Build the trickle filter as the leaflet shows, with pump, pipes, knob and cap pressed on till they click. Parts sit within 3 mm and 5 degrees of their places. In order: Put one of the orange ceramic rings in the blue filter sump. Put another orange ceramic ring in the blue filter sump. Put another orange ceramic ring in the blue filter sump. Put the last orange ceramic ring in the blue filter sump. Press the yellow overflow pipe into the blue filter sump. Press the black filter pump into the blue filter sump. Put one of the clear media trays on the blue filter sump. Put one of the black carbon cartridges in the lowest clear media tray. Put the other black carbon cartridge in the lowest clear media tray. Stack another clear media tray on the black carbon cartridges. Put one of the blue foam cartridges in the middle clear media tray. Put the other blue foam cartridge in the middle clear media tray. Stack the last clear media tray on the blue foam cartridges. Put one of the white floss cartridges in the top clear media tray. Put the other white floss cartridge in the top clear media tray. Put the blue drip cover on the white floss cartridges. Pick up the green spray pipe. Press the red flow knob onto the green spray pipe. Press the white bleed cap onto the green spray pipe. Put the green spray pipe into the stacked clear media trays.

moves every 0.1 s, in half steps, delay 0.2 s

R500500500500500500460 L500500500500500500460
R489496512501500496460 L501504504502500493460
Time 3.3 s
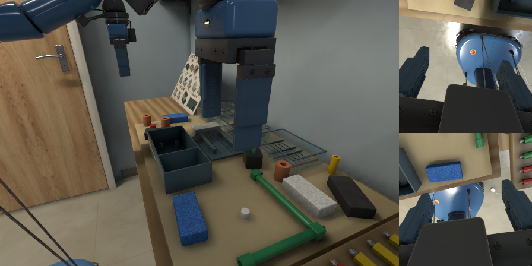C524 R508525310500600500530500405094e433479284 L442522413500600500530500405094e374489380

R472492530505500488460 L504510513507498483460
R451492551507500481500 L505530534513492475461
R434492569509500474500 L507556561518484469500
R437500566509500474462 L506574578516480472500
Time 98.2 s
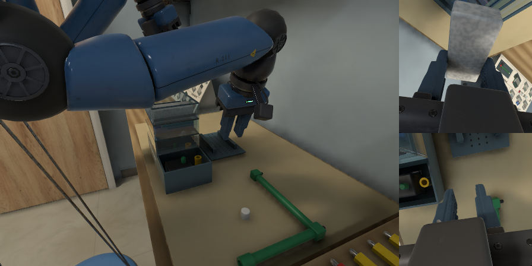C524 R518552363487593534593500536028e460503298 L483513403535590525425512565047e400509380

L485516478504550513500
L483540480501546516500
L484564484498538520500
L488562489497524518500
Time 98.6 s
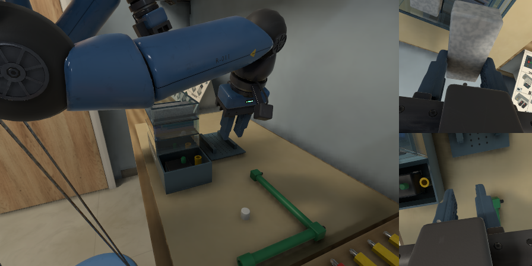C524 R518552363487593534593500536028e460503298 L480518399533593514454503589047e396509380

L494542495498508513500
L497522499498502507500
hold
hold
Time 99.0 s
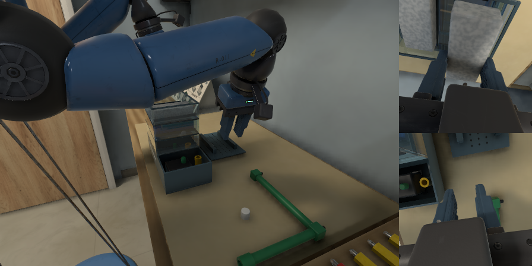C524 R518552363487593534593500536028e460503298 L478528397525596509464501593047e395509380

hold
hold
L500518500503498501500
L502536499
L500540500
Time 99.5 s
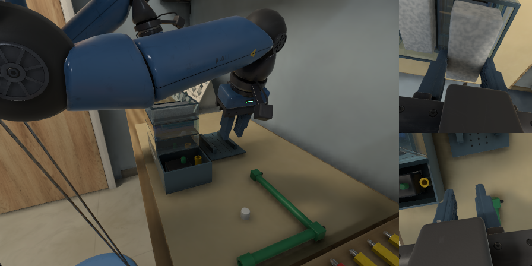C524 R518552363487593534593500536028e460503298 L478530397524597510463500593047e394509380

L500538500
L500530500
L500518500
L498508501
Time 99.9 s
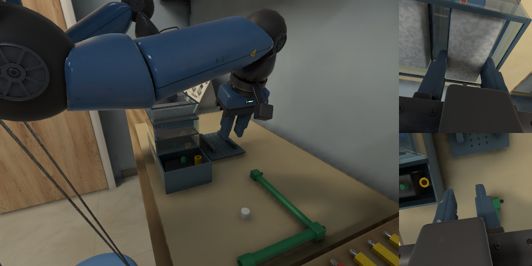C524 R518552363487593534593500536028e460503298 L478538397524597510463499593047e391509379

hold
L499500498
hold
L500500500500500500514
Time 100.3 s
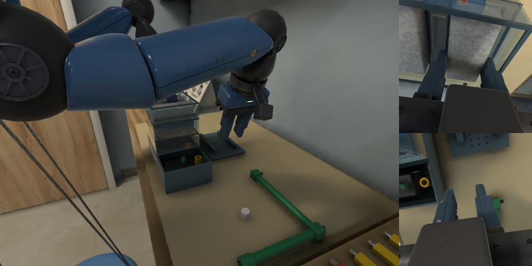C524 R518552363487593534593500536028e460503298 L478539397524597510463500593047e390509379

L500500500500500500507
hold
hold
R497498503 L500498500
R491494519 L500488500
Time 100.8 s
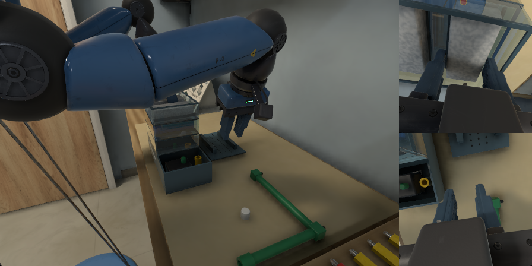C524 R518552363487593534593500536028e460503298 L478539397524597510463500593061e390509379

R484490541 L498476501
R475484567 L498466501
R466480586 L500456506502498499488
R463482596 L501448529501488497500
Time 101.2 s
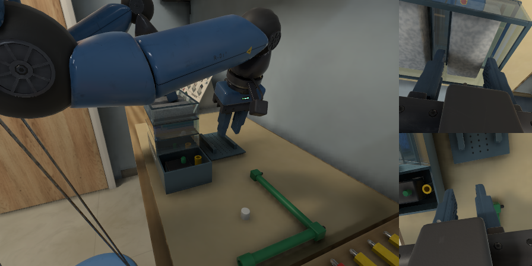C524 R515550372487593534593500536028e461502301 L478535397524597510463499593054e391509379

R462490598 L497446556501476496500
R465506589500500500500 L495472583504464492500
R471526574 L493504603506456492500
R484546541 L491528605506454492500
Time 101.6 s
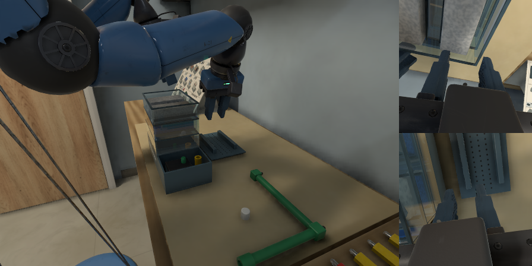C524 R507549393487593533593500536028e462498312 L478525409526595516447500585042e396509380

R495560512 L491544604506456494500
R499568498 L492556595508458493500
R501566497 L494566586508462493500
R501550497 L493580578507466496500
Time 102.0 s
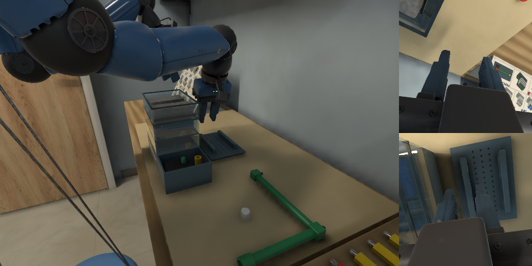C524 R505562398487593533593500536028e463496316 L476534432523593528422501563042e397509381

R502534499 L492588568508470498500
R500518500 L493594550508478498500
L496594535505486496500
L497576518503492497500
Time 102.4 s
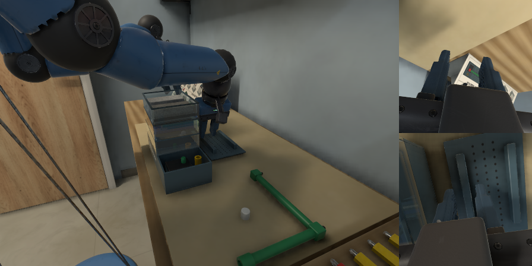C524 R505570398487593534593500536028e464495318 L475550445518591536411500545042e398509382

L497552505502496499500
L499526498
L501508497
hold
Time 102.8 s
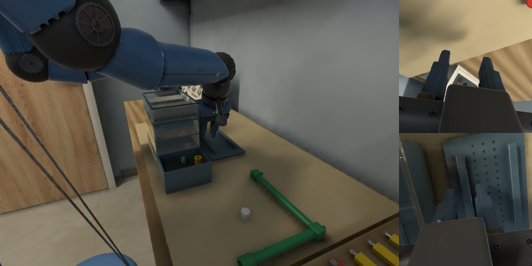C524 R505570398487593534593500536028e464495318 L474565449517591539408500540042e398509382

hold
R499516498
R499530498
R500528500
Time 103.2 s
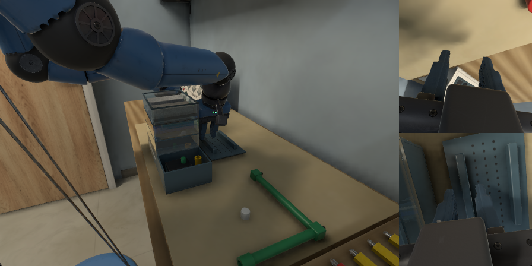C524 R505571398487593534593500536028e464495318 L474565449517590539408500540042e398509382

R500518500
R500510500
hold
hold
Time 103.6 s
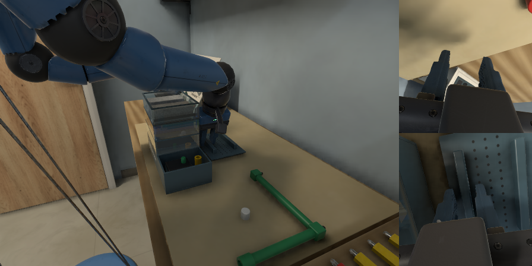C524 R505576398487593534593500536028e466493319 L475565449517590539408500540042e398509382

R499498498500500500472
hold
hold
hold
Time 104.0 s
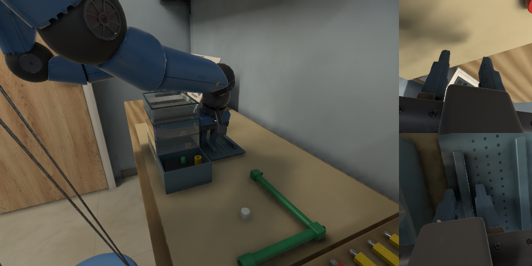C524 R505576398487593534593500536028e465493319 L474565449517590539408500540042e398509382

hold
hold
hold
hold
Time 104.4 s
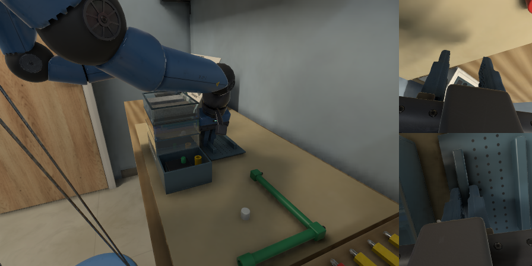C524 R505576398487593534593500536012e465493319 L474565449517590539408500540042e398509382

R498496501
R498474501
R500446500
R500420500
R500406500
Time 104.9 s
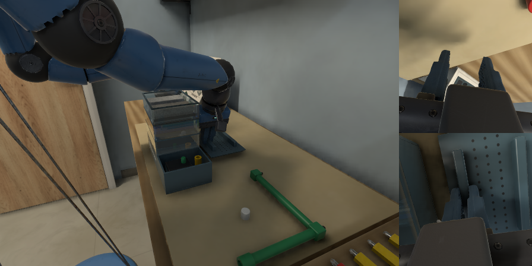C524 R505570398487593534593500536011e464495317 L475565449517591539408500540042e398509382

R500402500
R500406500
R498408501
R491406499
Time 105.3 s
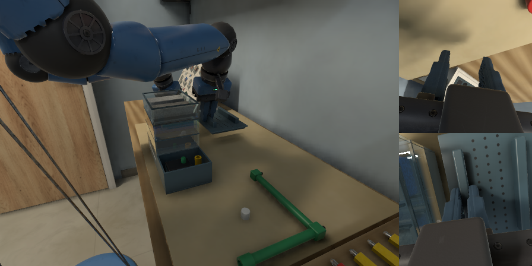C524 R505547397488593534593499536011e462497315 L474565449517590539408500540042e398509382

R479404492
R464406486
R443420478
R425440473
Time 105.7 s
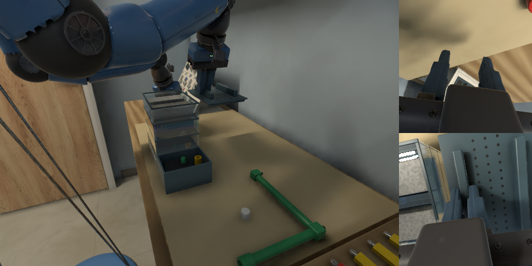C524 R500528396488593534593499536011e461497315 L475565449517591539408500540042e398509382

R415476470
R419508469
R443526478
R471530488
